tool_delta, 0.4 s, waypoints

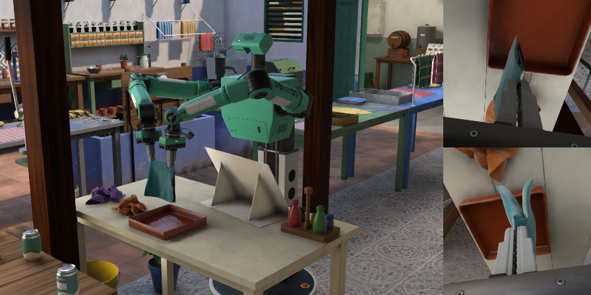R -310 637 2412, 10 98 -20, 70 7 71, 2. L -218 639 2323, -9 100 -1, -70 -7 -71, 3. Base. Camera 887, 0 24 97, 100 1 0

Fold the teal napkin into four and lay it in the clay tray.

R462444522503500496498 L550549511495500496497 B500500500
